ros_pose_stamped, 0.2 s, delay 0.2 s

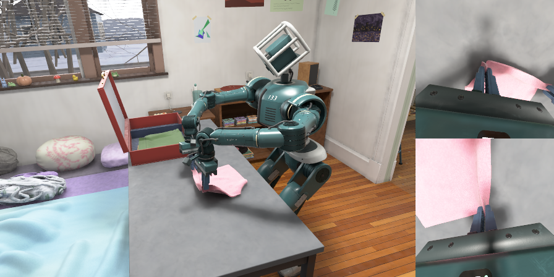R 522 83 56, 3 19 -98, 99 11 5, 5. L 519 272 71, 6 0 -100, 13 -99 0, 4. Base. Camera 730 1138 666, -24 -88 -40, -96 28 -5
right_pose: {position: {x: 0.5219, y: 0.0831, z: 0.0556}, orientation: {x: -0.663, y: -0.742, z: -0.083, w: 0.054}}
right_gripper: {position: 0.0052}
left_pose: {position: {x: 0.5189, y: 0.2725, z: 0.0705}, orientation: {x: 0.997, y: 0.066, z: 0.031, w: 0.000}}
left_gripper: {position: 0.0042}
base: {forward: 0.0000, left: 0.0000, turn_left: 0.000}

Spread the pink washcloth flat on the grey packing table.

right_pose: {position: {x: 0.4859, y: 0.0701, z: 0.0951}, orientation: {x: -0.672, y: -0.734, z: -0.099, w: 0.011}}
right_gripper: {position: 0.0069}
left_pose: {position: {x: 0.4843, y: 0.2589, z: 0.1148}, orientation: {x: 0.996, y: 0.051, z: 0.070, w: 0.001}}
left_gripper: {position: 0.0000}
